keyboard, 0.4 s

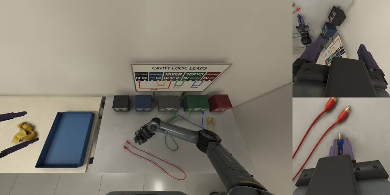R -79 854 35, -42 89 -20, -43 0 90, 13. L -430 362 55, 28 79 54, -40 -42 82, 94. Base. Head 0 64. Camera 871, 0 90 44, 100 0 0

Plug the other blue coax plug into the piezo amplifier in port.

R> d2 r11 w1 e1 x13
